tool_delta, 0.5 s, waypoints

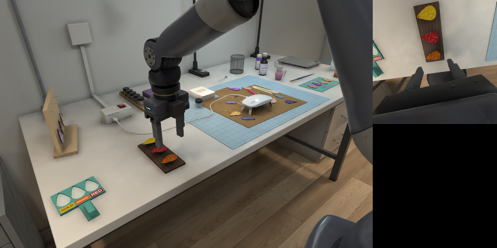R -55 347 552, 1 100 0, 71 0 70, 64. Base. Camera 1193, -2 49 87, 100 3 0

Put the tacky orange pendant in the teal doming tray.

R506497519500500500500
